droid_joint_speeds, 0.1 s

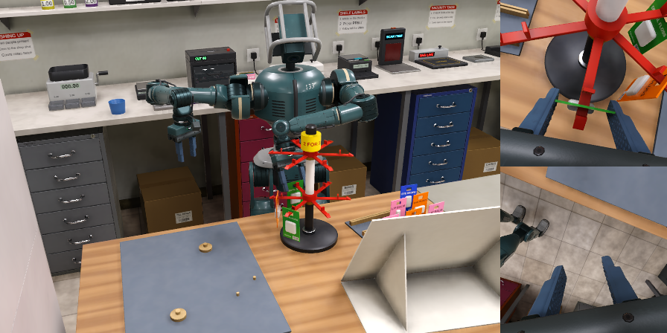R joints 142 79 -128 106 -77 100 161, 379 -422 248, -1 1 -100, 70 -72 -1, 46. L joints 96 -1 -101 94 -115 91 -67, 466 -56 143, 51 16 -85, 29 -96 0, 62. Torso joints 489. Base. Camera 1918 -321 907, -90 7 -42, 9 100 -3

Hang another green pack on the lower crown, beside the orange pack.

[0.00, 0.00, 0.00, 0.00, 0.00, 0.00, 0.00, 0.58, -0.01, -0.01, -0.01, 0.00, 0.00, 0.00, 0.01, 0.29, 0.000, 0.000, 0.000, 0.00]
